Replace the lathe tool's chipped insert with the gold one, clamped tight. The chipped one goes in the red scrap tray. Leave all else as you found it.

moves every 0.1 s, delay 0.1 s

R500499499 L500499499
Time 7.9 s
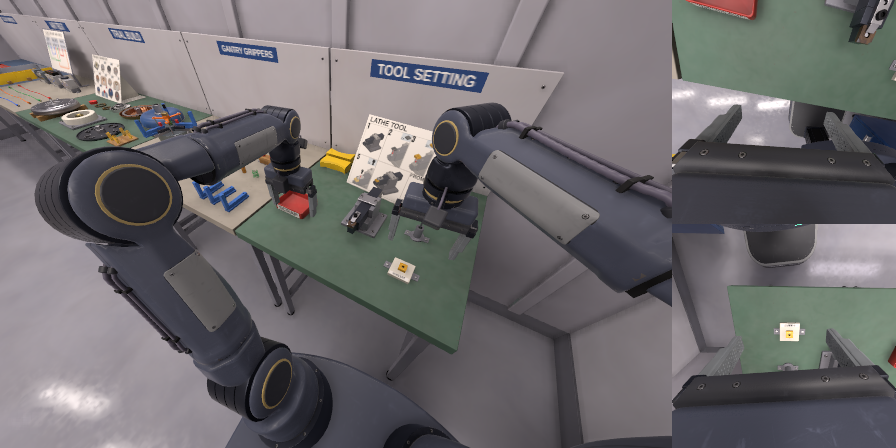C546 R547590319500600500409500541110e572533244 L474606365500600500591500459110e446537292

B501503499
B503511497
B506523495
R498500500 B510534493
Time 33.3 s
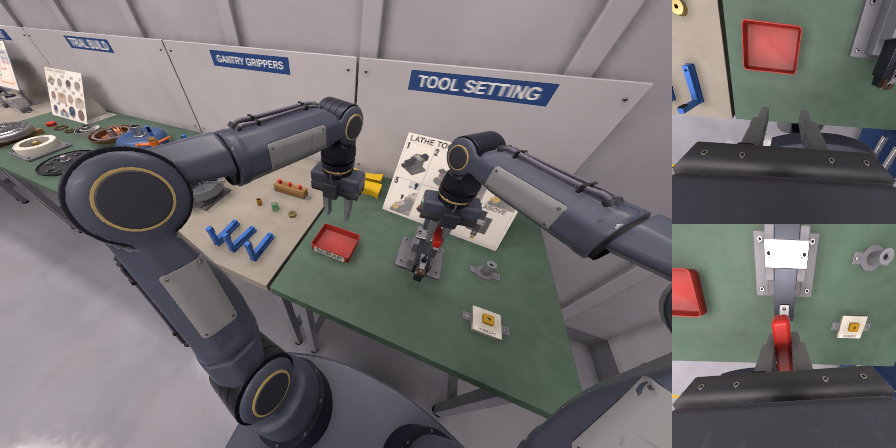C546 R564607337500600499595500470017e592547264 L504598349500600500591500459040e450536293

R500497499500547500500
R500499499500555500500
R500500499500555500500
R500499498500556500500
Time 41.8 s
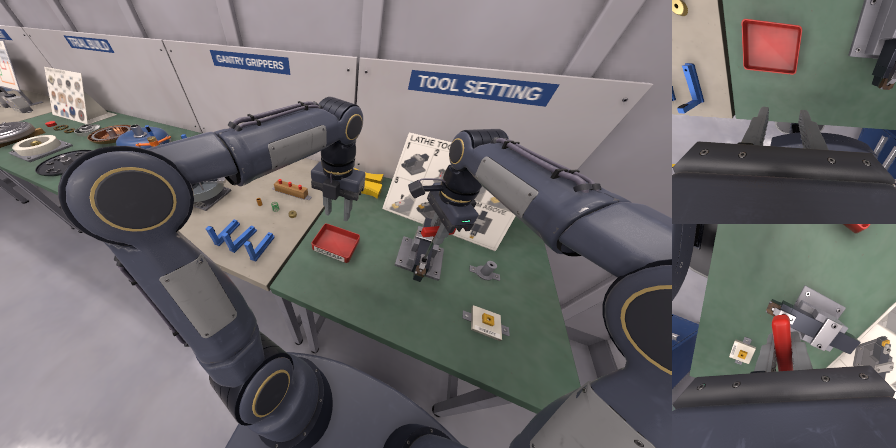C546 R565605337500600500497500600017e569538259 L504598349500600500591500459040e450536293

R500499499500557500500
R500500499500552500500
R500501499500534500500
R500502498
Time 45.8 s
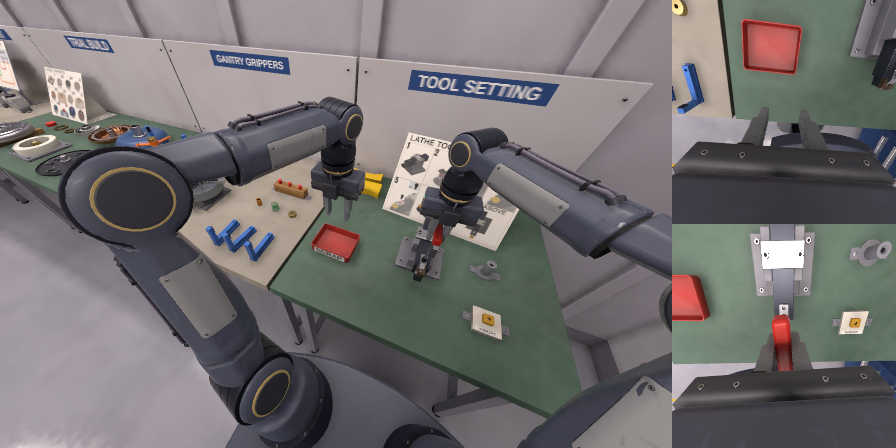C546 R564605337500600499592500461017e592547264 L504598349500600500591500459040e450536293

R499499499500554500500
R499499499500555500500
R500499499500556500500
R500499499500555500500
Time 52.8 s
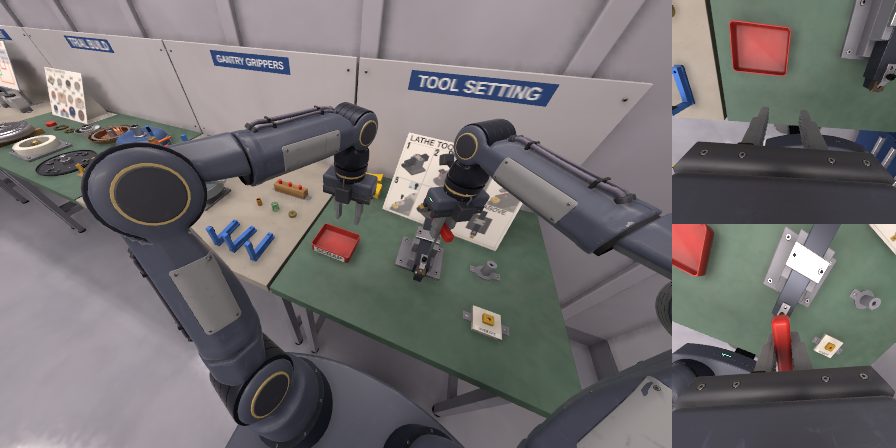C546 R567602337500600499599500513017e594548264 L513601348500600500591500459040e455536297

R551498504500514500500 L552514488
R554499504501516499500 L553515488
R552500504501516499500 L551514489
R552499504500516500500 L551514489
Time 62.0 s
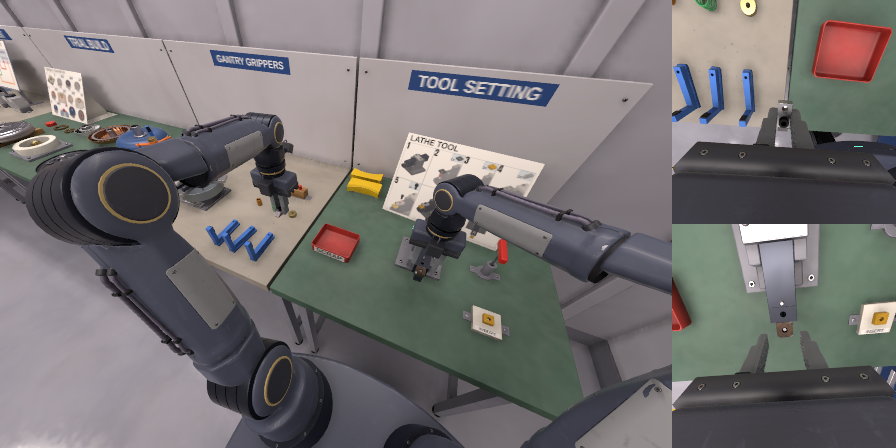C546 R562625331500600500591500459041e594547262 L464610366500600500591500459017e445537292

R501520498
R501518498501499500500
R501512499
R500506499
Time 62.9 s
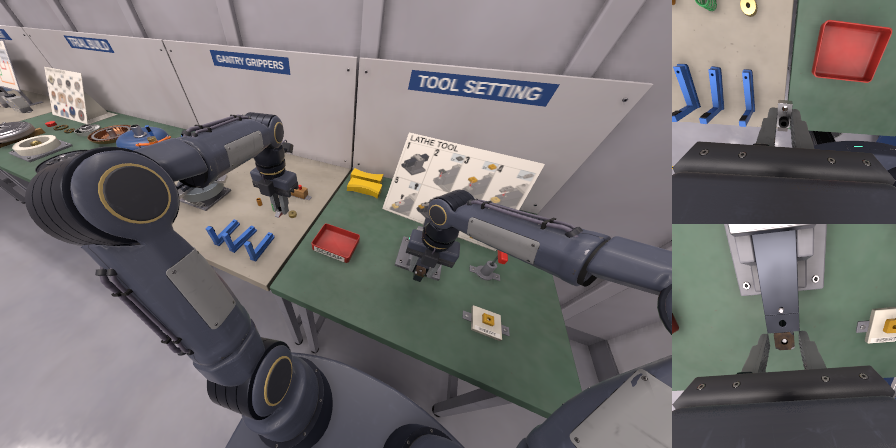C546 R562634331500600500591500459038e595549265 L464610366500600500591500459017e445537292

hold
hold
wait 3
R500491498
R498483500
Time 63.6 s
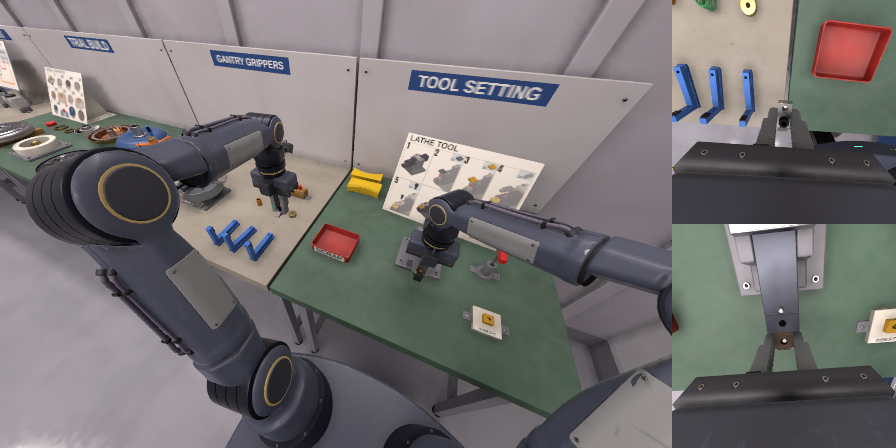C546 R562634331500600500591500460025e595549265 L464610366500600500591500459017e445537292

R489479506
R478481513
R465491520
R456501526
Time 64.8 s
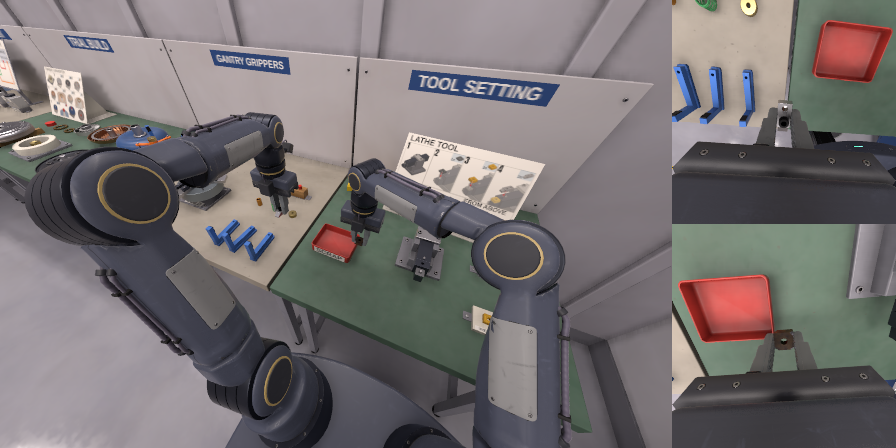C546 R521632356500600500591500459025e564564293 L464610366500600500591500459017e445537291

R468516519
R483521509
R495515503
R499505500
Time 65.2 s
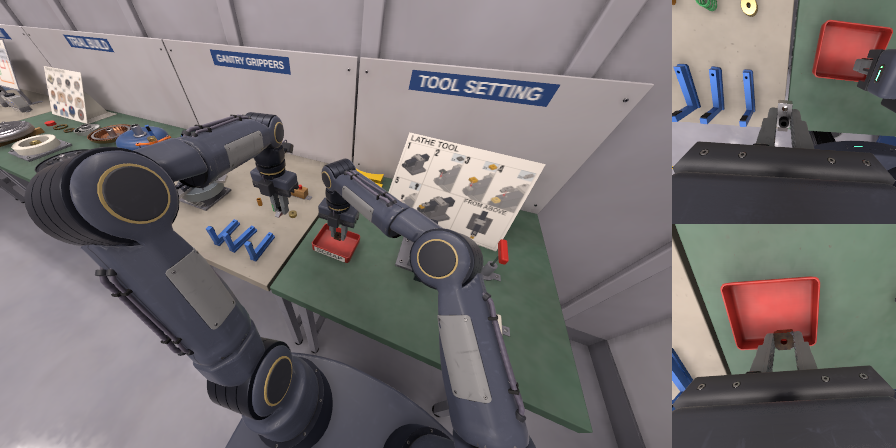C546 R505638365500600500591500459025e549576300 L464610366500600500591500459017e445537291

hold
hold
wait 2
R502499499
hold
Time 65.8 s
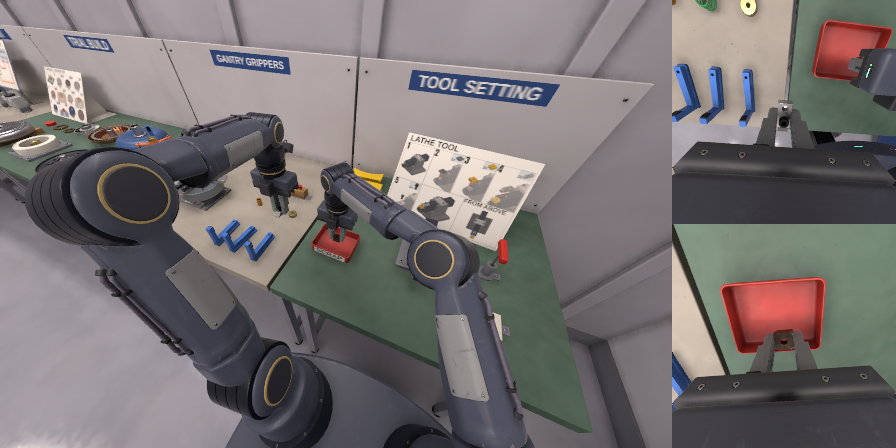C546 R504640366500600500591500459025e548577300 L464610366500600500591500459017e445537291

hold
hold
R500506498
R500514498
R501522498
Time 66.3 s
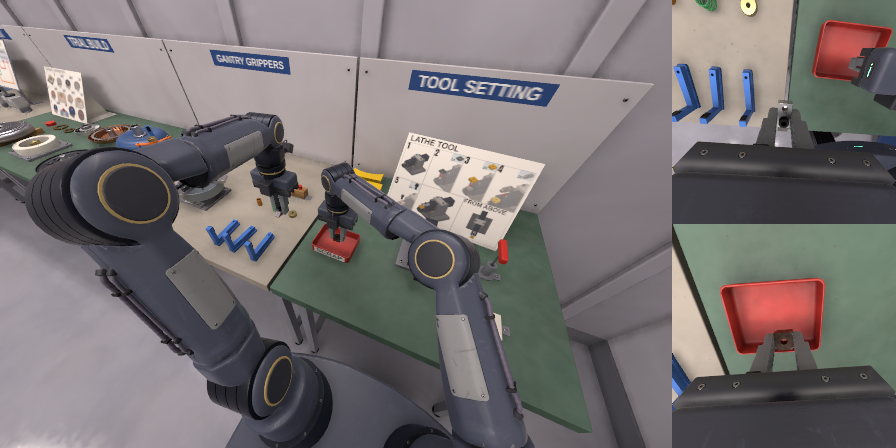C546 R505641366500600500591500460025e549577301 L464610366500600500591500459017e445537292

R501525499
R500523498
R500518498
R500510499
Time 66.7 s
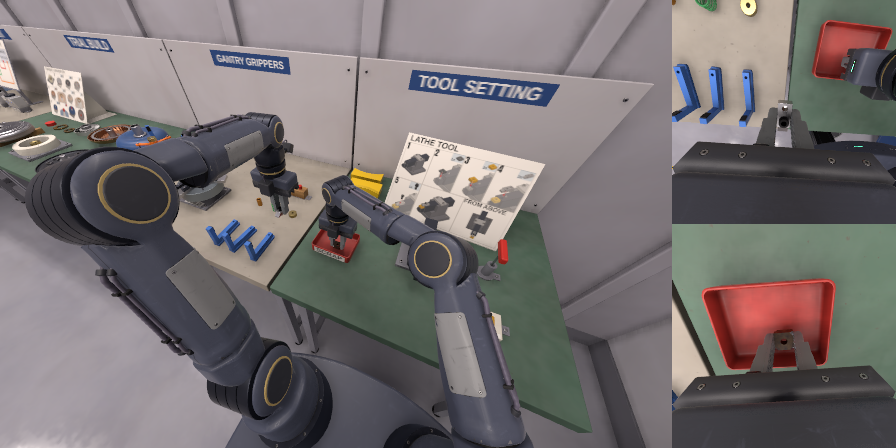C546 R505650366500600500591500459025e550580302 L464610366500600500591500459017e445537291

R501504499500500500514
R501500499
hold
hold
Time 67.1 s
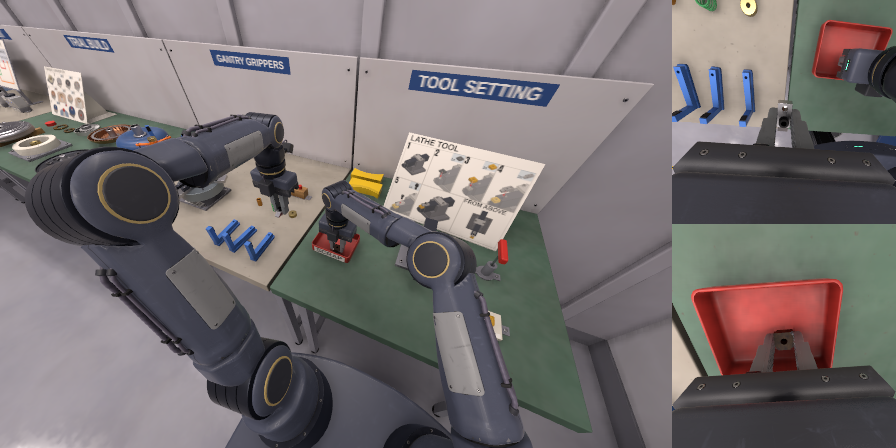C546 R505654366500600500591500459025e550581303 L464610366500600500591500459017e445537291

hold
hold
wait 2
R500486499
R501472498
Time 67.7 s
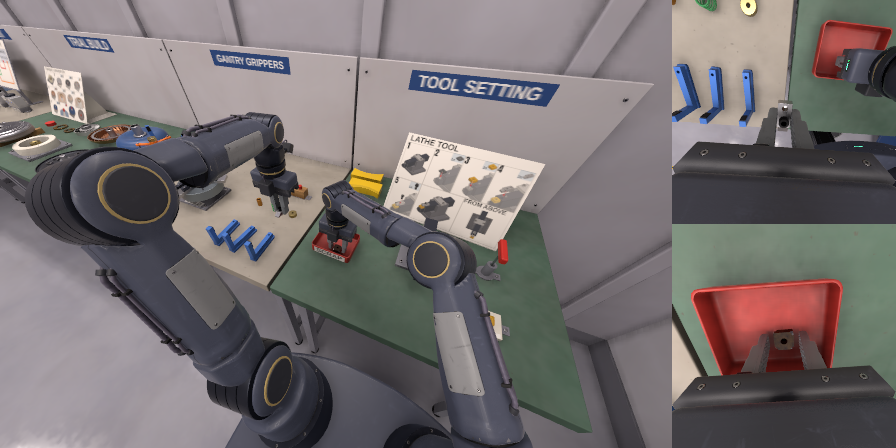C546 R505654366500600500591500459039e550581303 L464610366500600500591500459017e445537291

R507457494
R515453489500500500504
R528460482e529471485
R539472475e541470482
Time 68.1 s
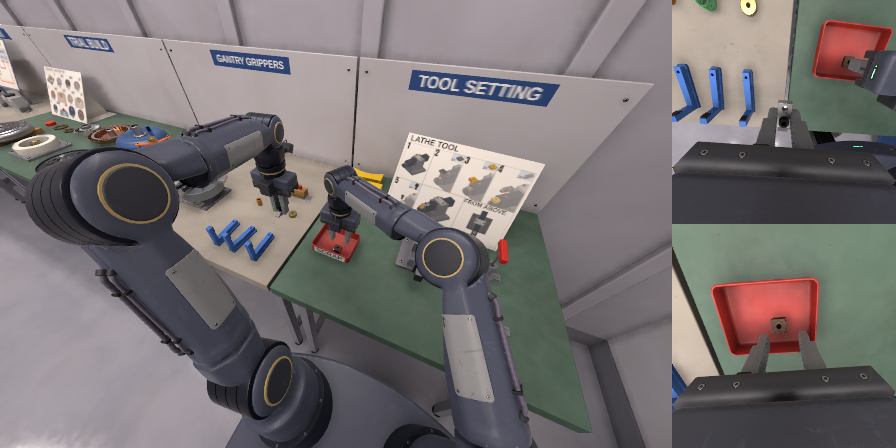C546 R507641365500600500591500459039e552573299 L464610366500600499591500459017e445537291

R546479472
R548482470
R549486469
R548489469
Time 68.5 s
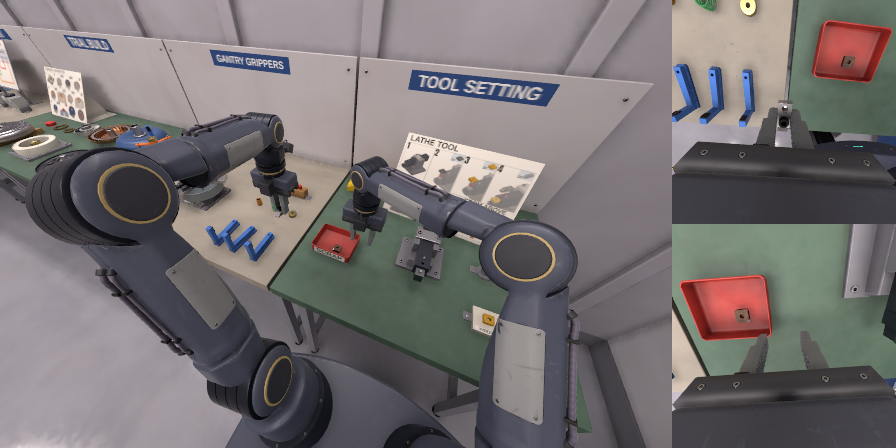C546 R525629353500600501591500459043e570560289 L464610366500600499591500459017e445537292

R548492469
R549494469
R550497469
R550499469
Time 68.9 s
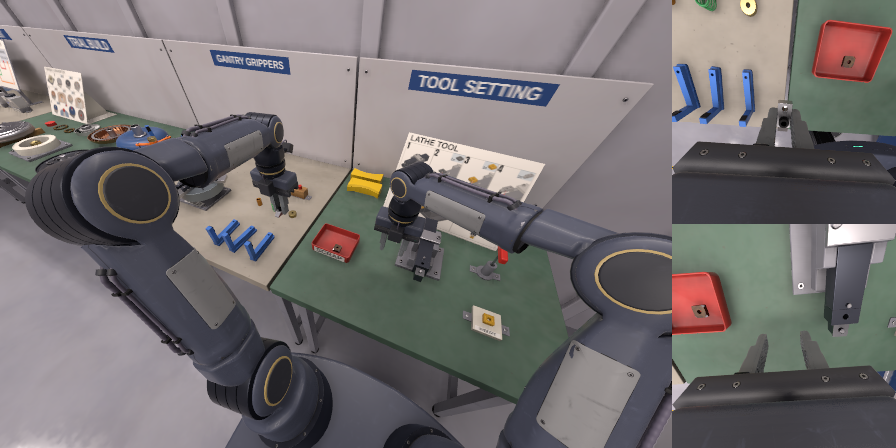C546 R545625341500600501591500459043e585551275 L464610366500600499591500459017e445537292

R550500469
R550499469
R550499468
R550499468
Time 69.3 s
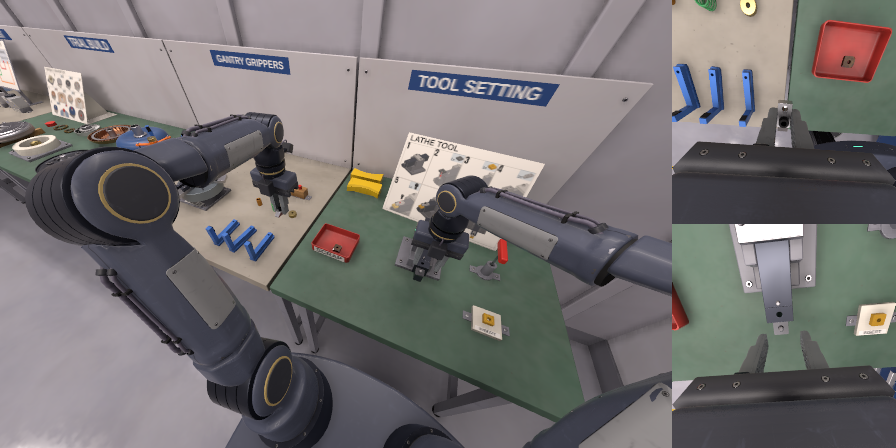C546 R566625329500600500591500460043e596546259 L464610366500600499591500459017e445537292

R549499469
R549500469
R548502470
R547507470
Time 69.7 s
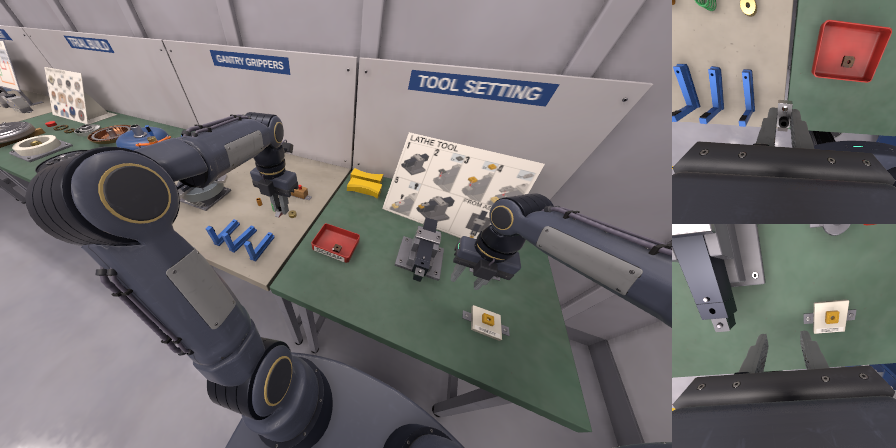C546 R586625316500600500591500460043e600543243 L464610366500600499591500459017e445537292

R540520474
R531533480
R519537488
R508532494
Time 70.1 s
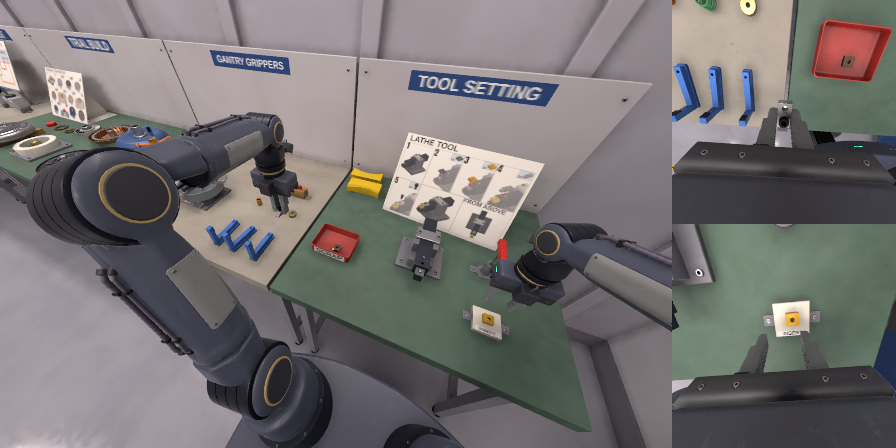C546 R603633306500600500591500460043e601542235 L464610366500600500591500459017e445537292

R501519498
R499506499
hold
hold
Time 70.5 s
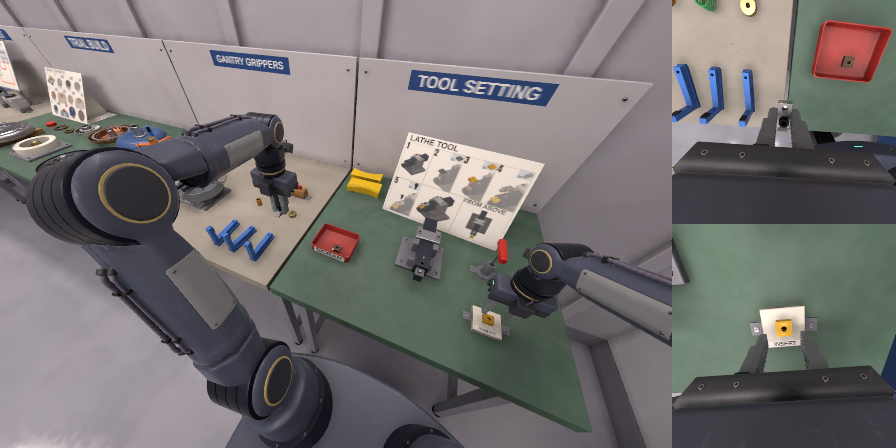C546 R605642305500600500591500460043e604544237 L464610366500600500591500459017e444537292

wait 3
R499500500
hold
hold
R500499499
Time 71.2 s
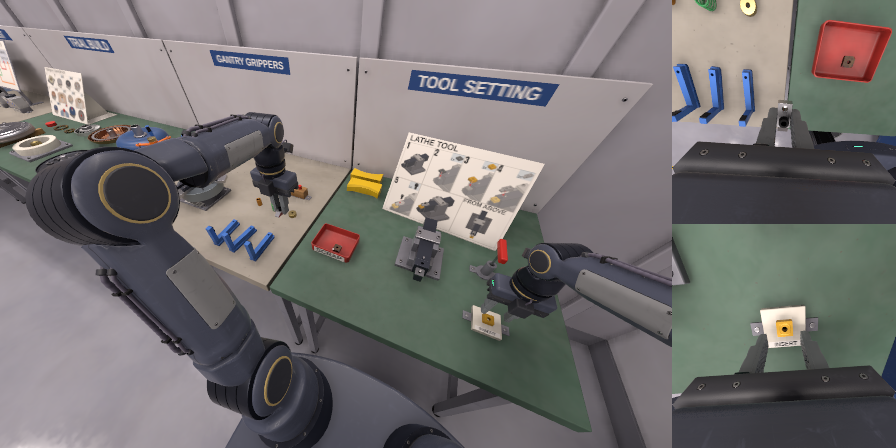C546 R605642305500600500591500459043e604544237 L464610366500600500591500459017e445537292

hold
R500500499500500500496
R500508499
R500516499
R501521498
R501520499
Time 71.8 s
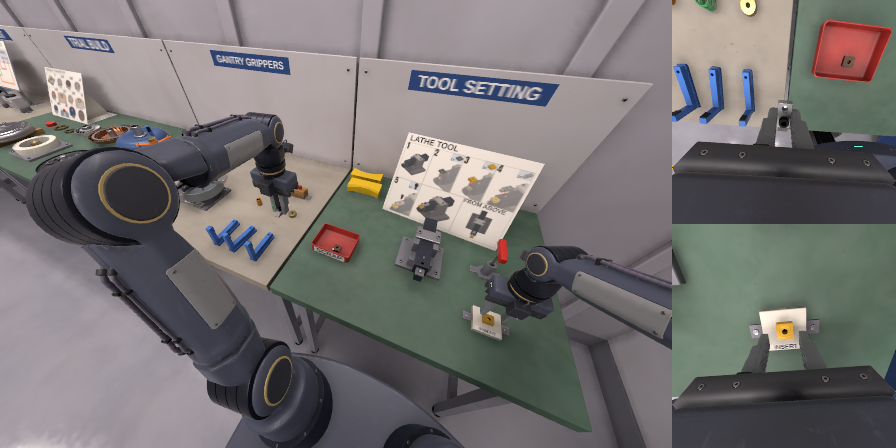C546 R605646305500600500591500459039e605545239 L464610366500600500591500459017e445537292

R500514499
hold
R500501499
hold
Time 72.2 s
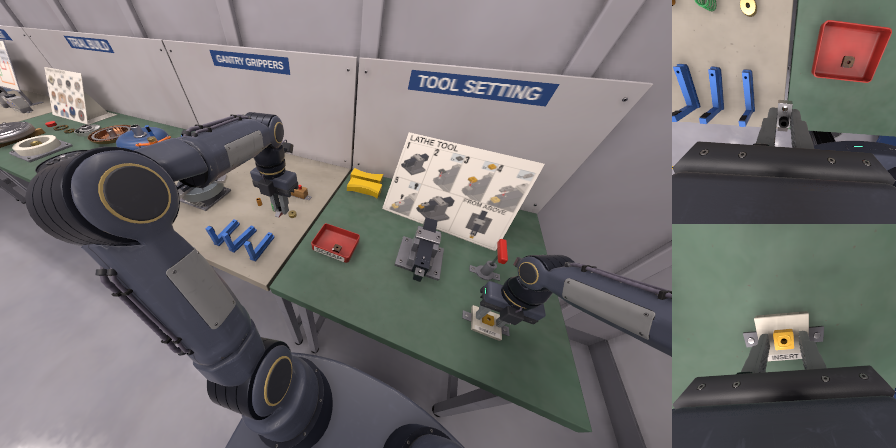C546 R605652305500600500591500459039e607547241 L464610366500600500591500459017e444537292

R500500499500500500462
hold
hold
hold
hold
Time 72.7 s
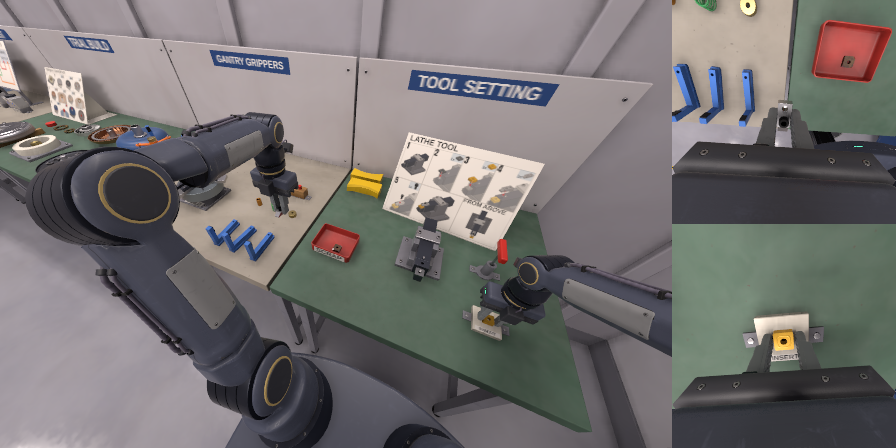C546 R605652305500600500591500459025e607547241 L464610366500600500591500459017e444537292

hold
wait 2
R499488499
R499476499
R498462500
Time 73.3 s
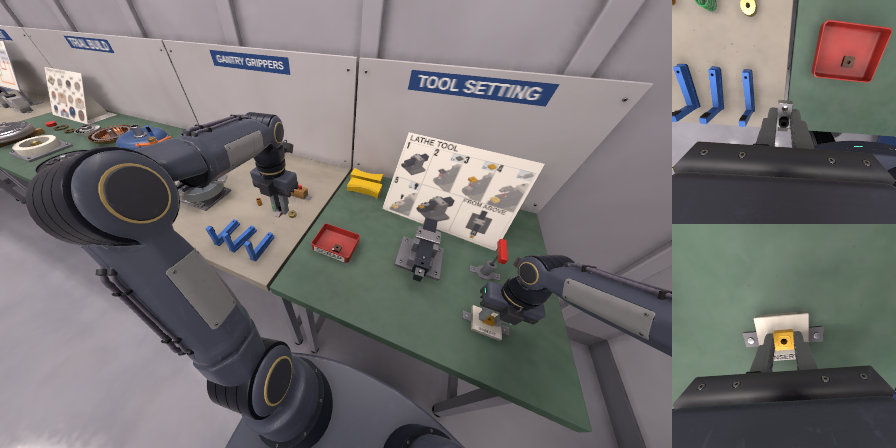C546 R605652305500600500591500459025e606547241 L464610366500600500591500459017e444537292

R495455502
R486453508
R476460514
R467474519
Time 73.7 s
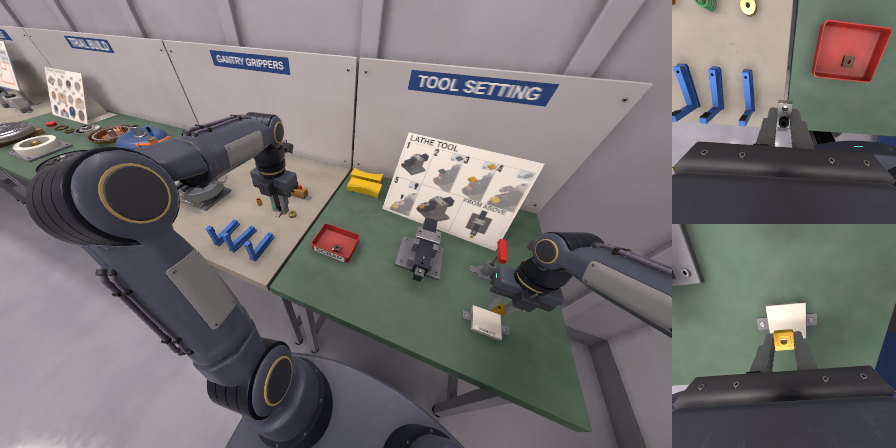C546 R603633307500600500591500459025e601542235 L464610366500600500591500459017e444537292

R460485523
R457494525
R456497526
R456499526
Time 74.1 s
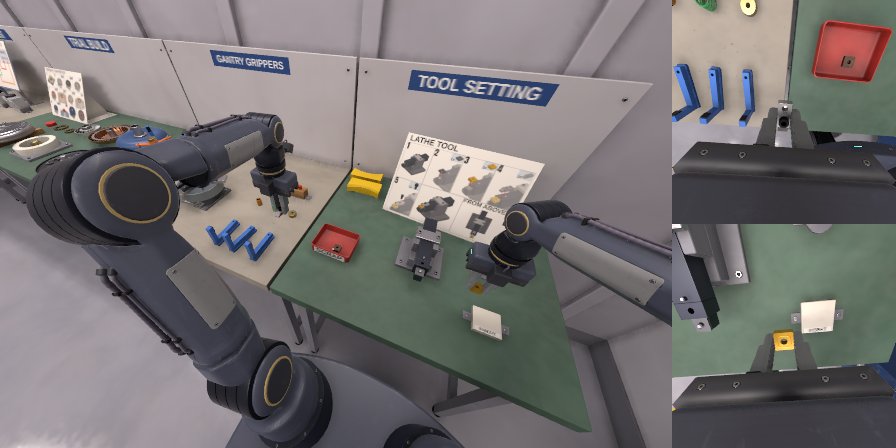C546 R587626316500600500591500459025e600543242 L464610366500600500591500459017e445537292

R456500525
R458501524
R463503522
R475510514
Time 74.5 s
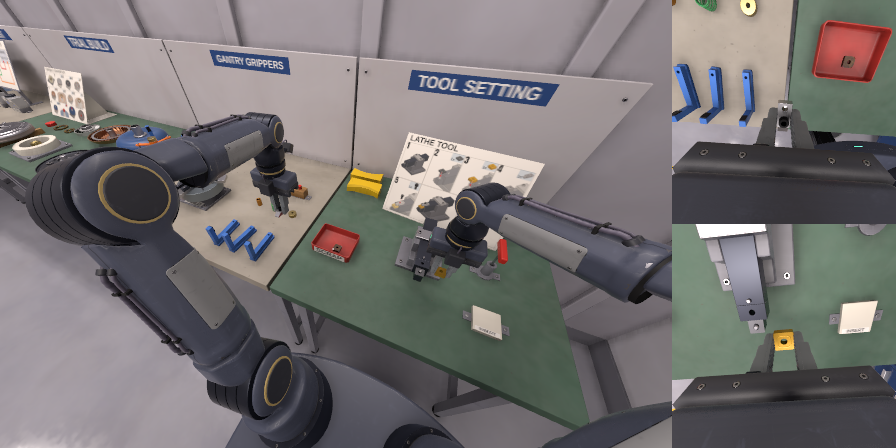C546 R569626327500600499591500459025e597546257 L464610366500600500591500459017e445537292

R487515506
R496511501
hold
hold
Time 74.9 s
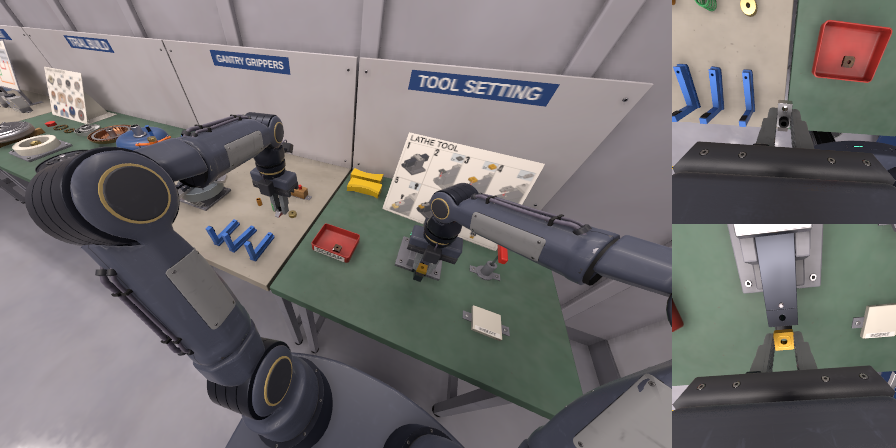C546 R562631331500600500591500459025e595548264 L464610366500600500591500459017e445537292

hold
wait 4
R501500498
R501502498
R501503499
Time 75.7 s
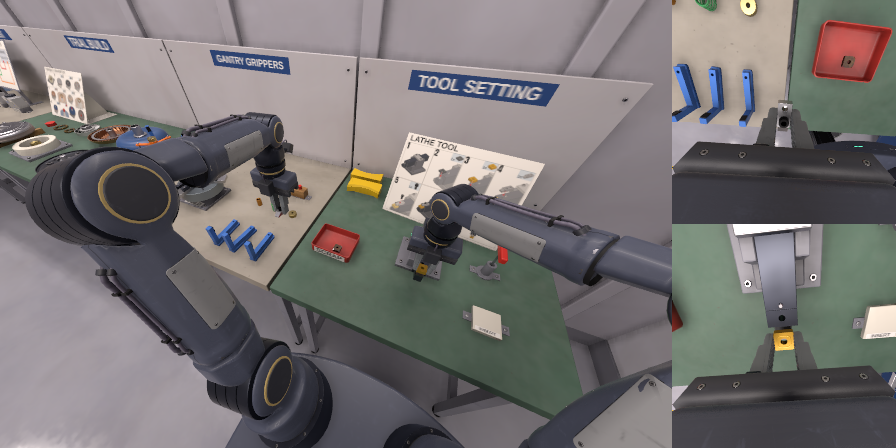C546 R562631331500600500591500460025e595548264 L464610366500600500591500459017e445537292

R500503499
R500503499
R501502500
R501501500
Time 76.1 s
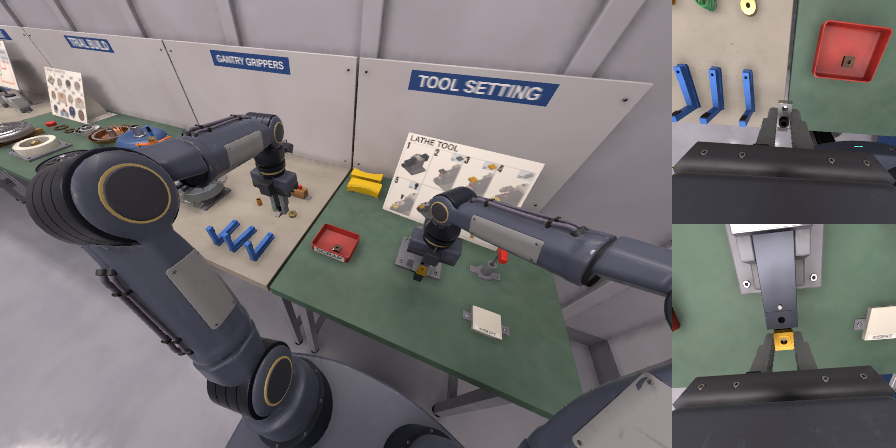C546 R562632331500600500591500459025e595548264 L464610366500600500591500459017e445537292

R500502500
R500504499
R500505499
R501503499
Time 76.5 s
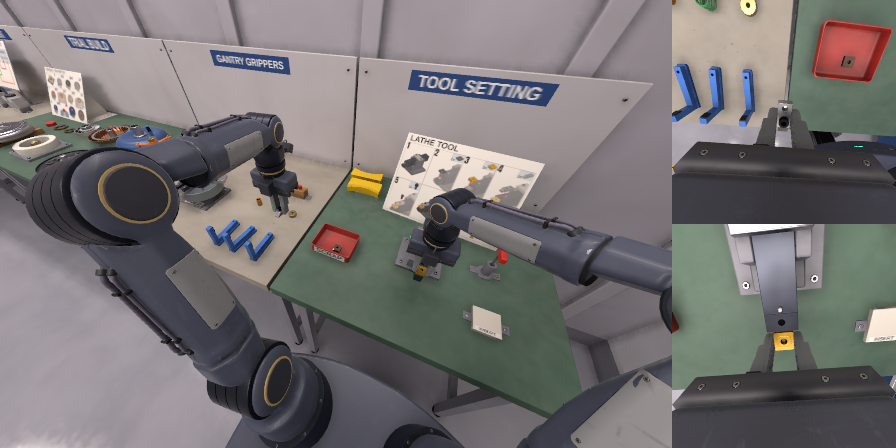C546 R562633331500600500591500459025e595549265 L464610366500600500591500459017e445537292

R500501499
hold
hold
R500501499500500500516
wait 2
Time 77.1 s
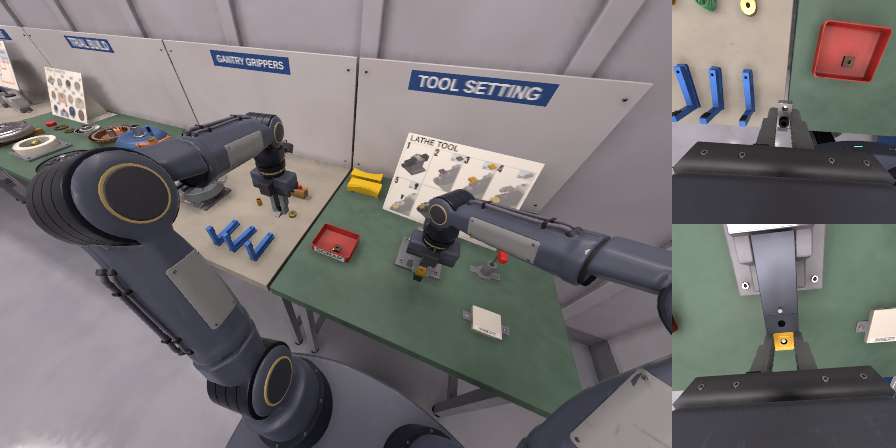C546 R562634331500600500591500459025e595549265 L464610366500600500591500459017e445537292

hold
hold
hold
R500493499 L506500497
R500482499 L517501494
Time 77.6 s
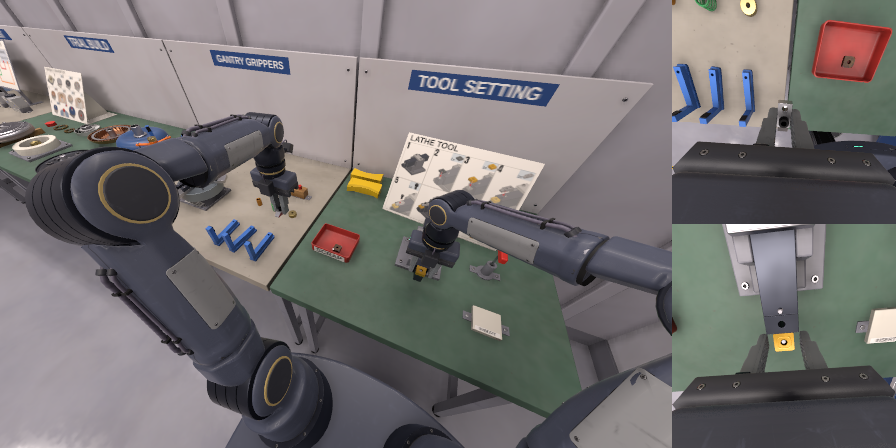C546 R562635331500600500591500459041e595549265 L464610366500600500591500459017e445537292

R506470500 L531501490
R515463501 L543502486
R528466504500501500505 L550503484
R540477507 L553503483
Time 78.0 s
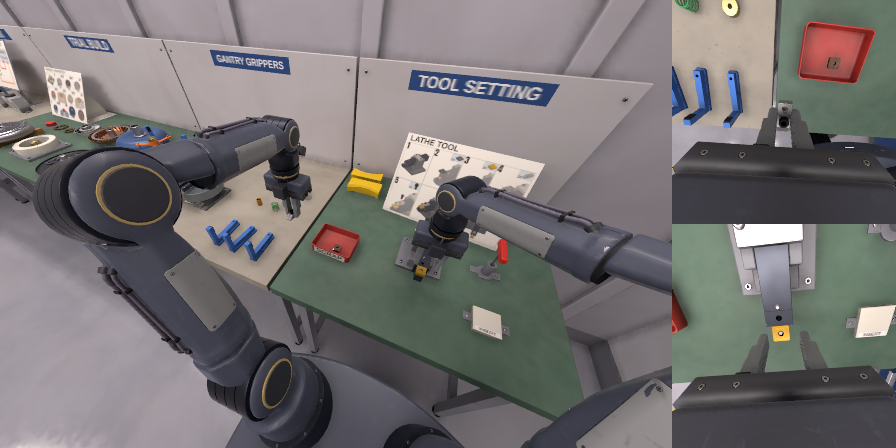C546 R565624332500600500591500460041e595547262 L475611363500600500591500459017e446537292

R548489508500500500500 L552503484
R550495508 L552503484
R550496509 L552504484
R552495509 L553503484
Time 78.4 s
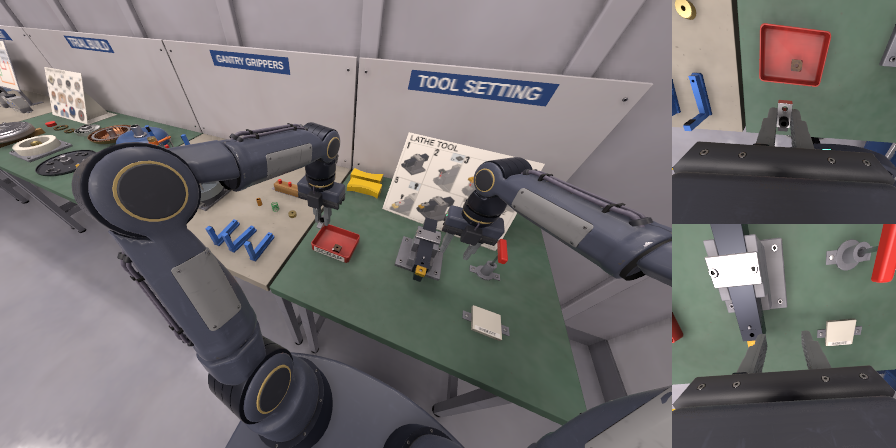C546 R583618335500600500591500459046e599548259 L497613357499600500591501459017e451537296

R550495509 L551503484
R551495508 L551503484e523505518
R551496509 L552503484
R550496509 L552503484
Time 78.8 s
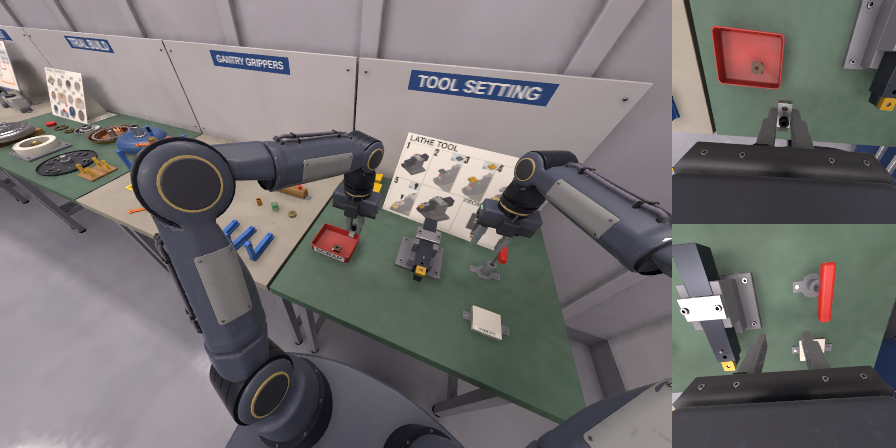C546 R601616339500600500591500459046e604553261 L516614351499600500591501459017e460538303

R541503507 L552504484
R526513504 L551504484
R511515502 L551503484
R503508500 L552503484
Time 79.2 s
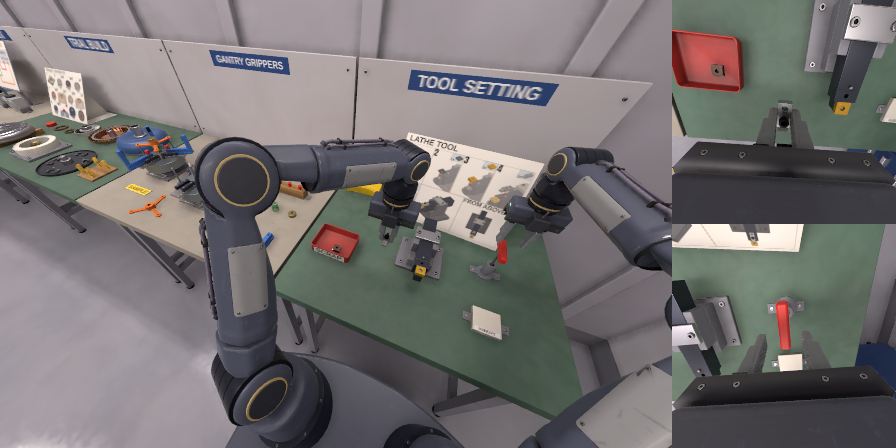C546 R621618343499600500591500459046e608559265 L540616344499600500591501459017e473541308

L548508485
L542515487
L530522491
L516526495
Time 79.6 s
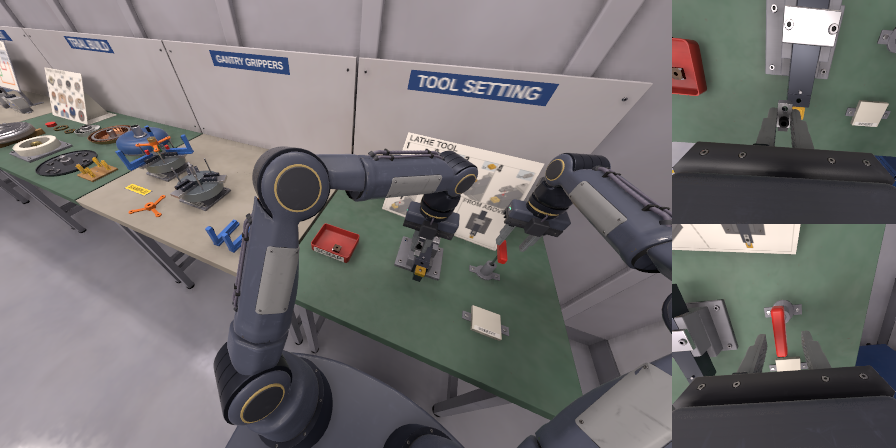C546 R622620343500600500591500459046e608559265 L558619339499600499591501459017e489546311

L503521498
L498510499
hold
L499499500
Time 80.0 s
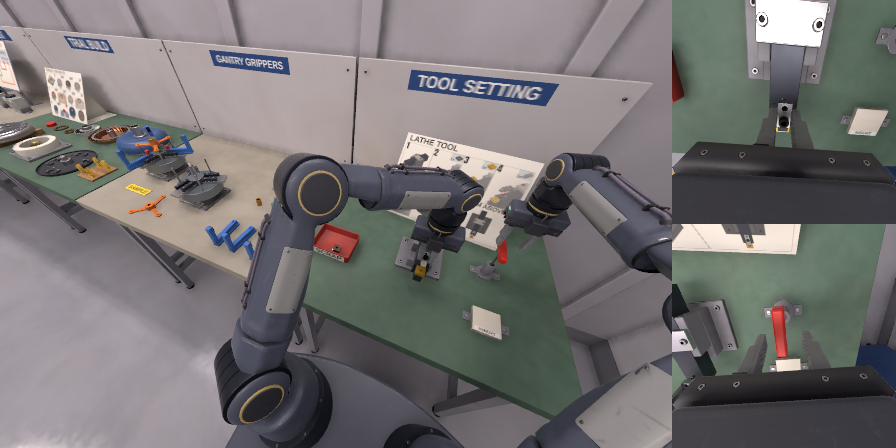C546 R622620343500600500591500459046e608559265 L565628337499600500591500459017e493548312

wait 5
R498499500 L498499500
L497499500
hold
hold
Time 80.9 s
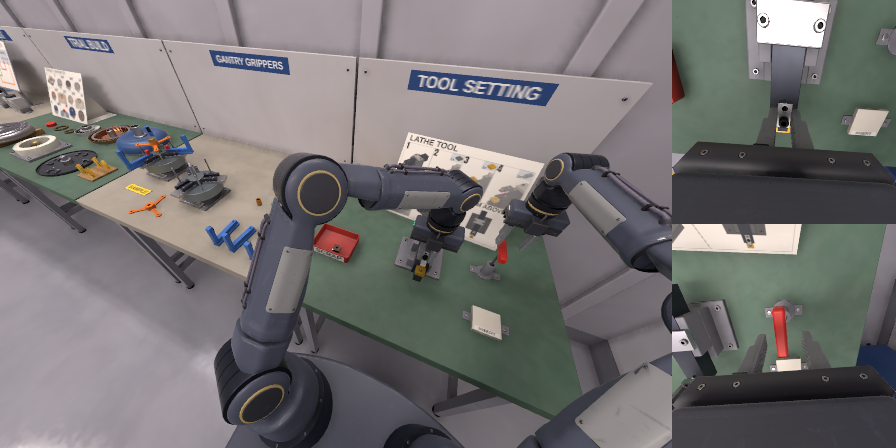C546 R622620343500600500591500459046e608559265 L564628337500600500591500459017e493548313

hold
R498506499500500499490 L499501499
R498513499 L499503499
R497521499500501498500 L499504499
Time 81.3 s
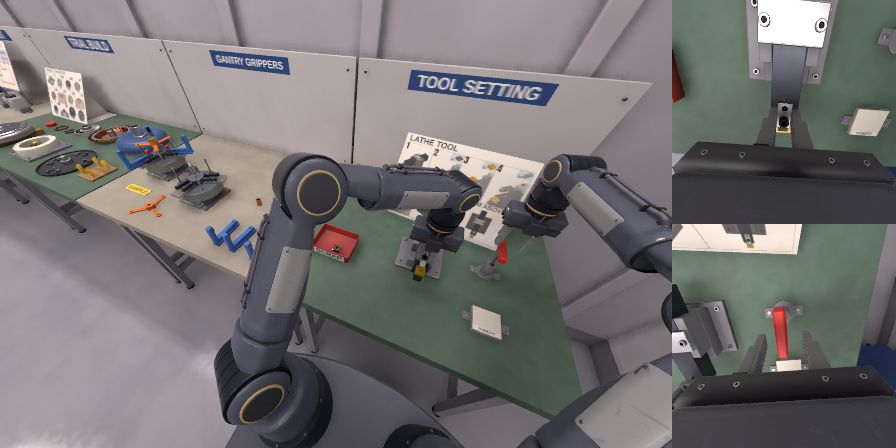C546 R621622343501600500591499459046e608559265 L564629337500600500591500459017e493548313

R497525499501501498500 L499504500
R497523499501501498500 L499504500
R498517499501501498500 L499503499
R498510499 L499503499
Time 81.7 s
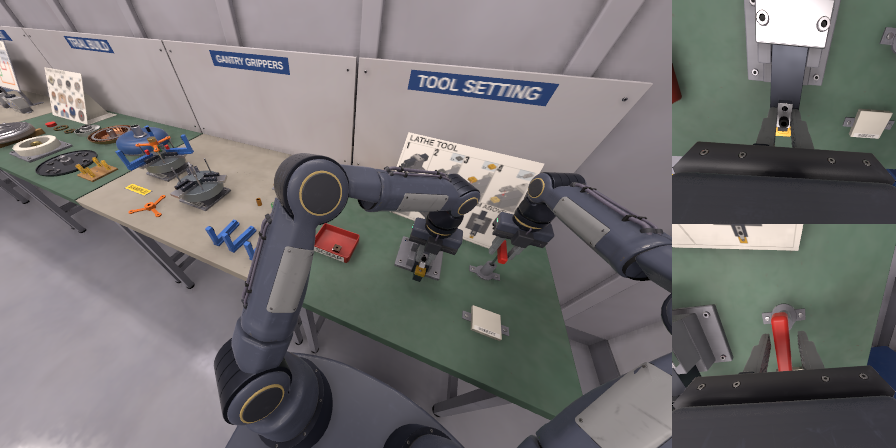C546 R621631343503600501591497458036e609560265 L564631338499600500591500459017e494549313

R498505499 L499503499
hold
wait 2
R499499499500500500465 L499500500500499500521
hold
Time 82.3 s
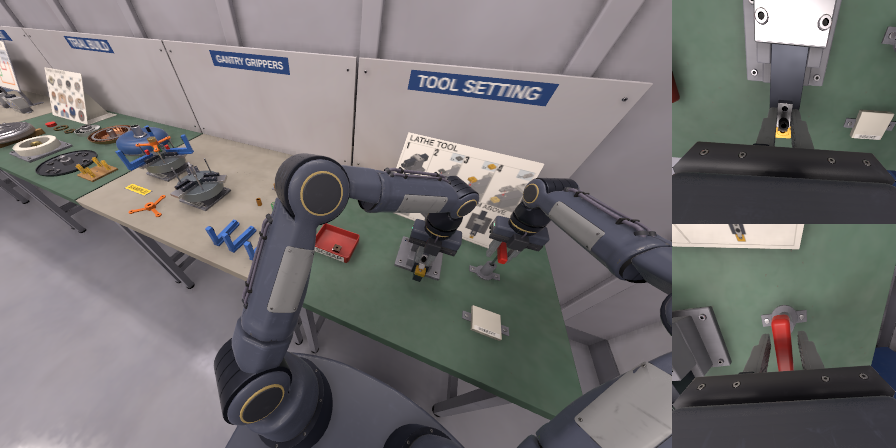C546 R621634343504600501590497458036e610560265 L564632337500600500591500459017e494549313

hold
hold
hold
hold
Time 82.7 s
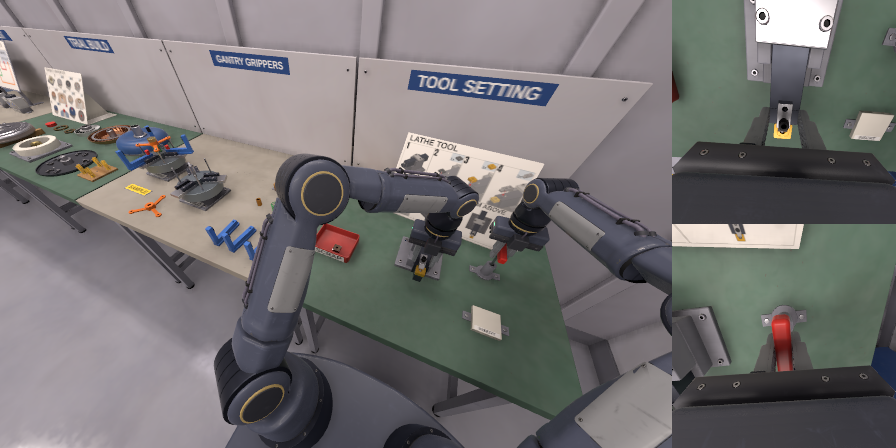C546 R621634343504600501590497458018e610560265 L564632338499600499592500460038e494549313

L499499499
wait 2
R500487499500500501500 L499488499
R501474500500499502500 L498476500
R501458500500498503500 L491464501
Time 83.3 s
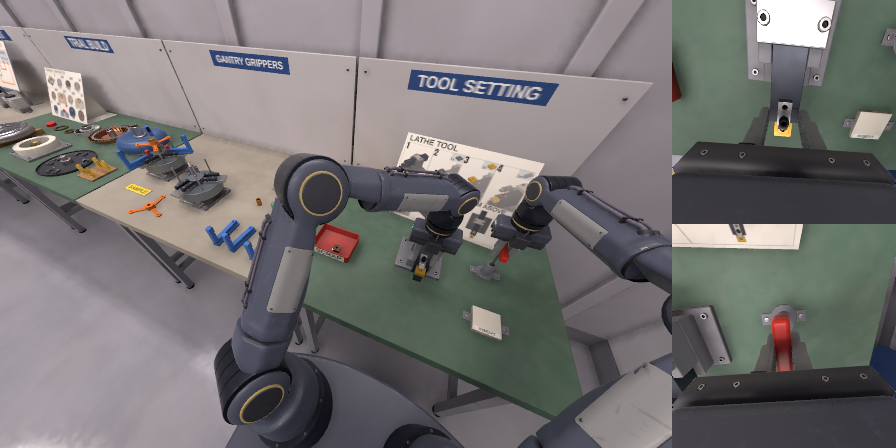C546 R621631343503600501591498458017e609560265 L564629337500600499592500460038e494549313

R500450500499496502500 L481461503
R497445500499493501500 L467467506
R491448499500490500500 L456477508
R476459497500488500500e491493501 L450482509500500500500
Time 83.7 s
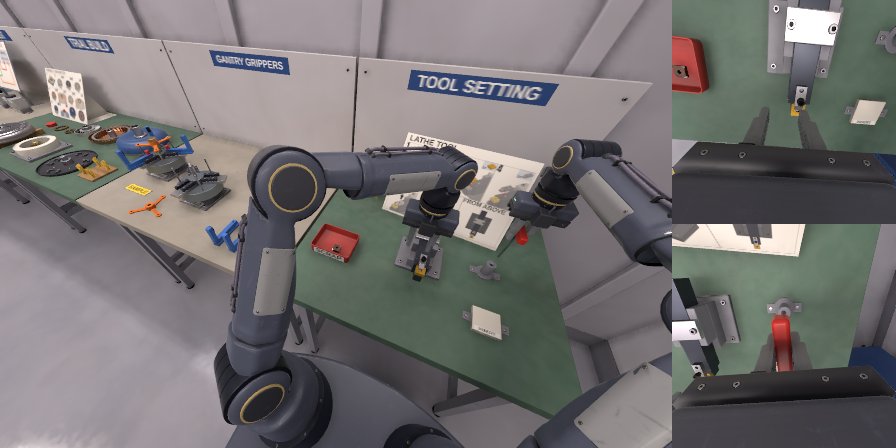C546 R621610343500600500594500465017e607558266 L555615339500600500592500460038e486544310

R461473495500487500500e492491496 L450483509
R451486494500488500500 L450484509
R447495494500489500500 L451484509
R445499493500489500500 L450484509
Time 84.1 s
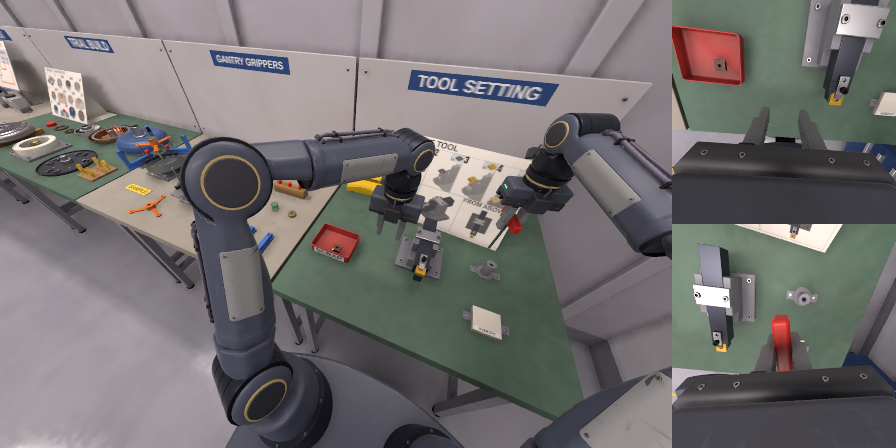C546 R605600341500600500598500482017e603554264 L535609343500600500592500460038e469539305

R445499494500489500500 L451484509
R446499494500490501500 L451484509
R445499494500489501500 L452484509
R447500493500489500500 L460487507
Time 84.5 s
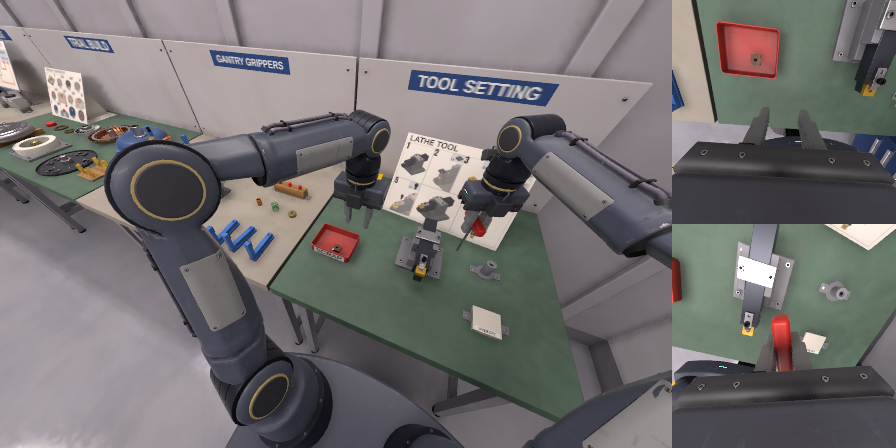C546 R582601339500600500600500497017e598549262 L514602348500600500592500460038e456537298

R451502493500491500500 L472490505
R465508495500494501500 L485494502
R481514497500496501500
R494511498 L500499499
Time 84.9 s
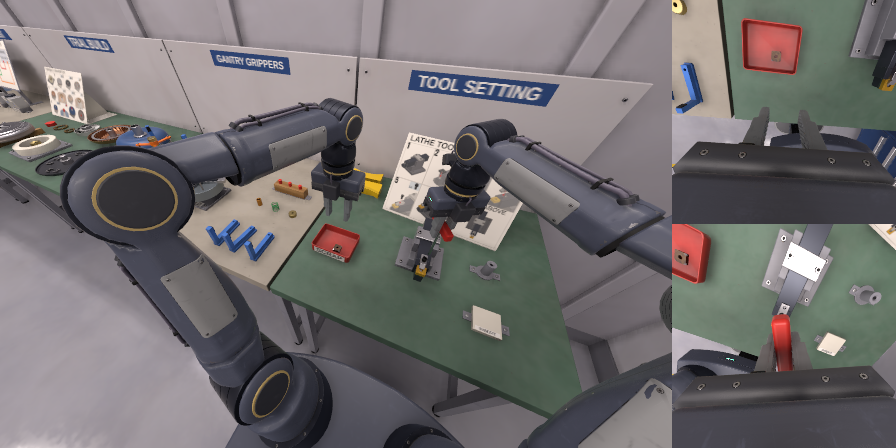C546 R565603337500600500600500509017e594548264 L504599350500600499591500460038e451536293

hold
hold
R500499499
hold
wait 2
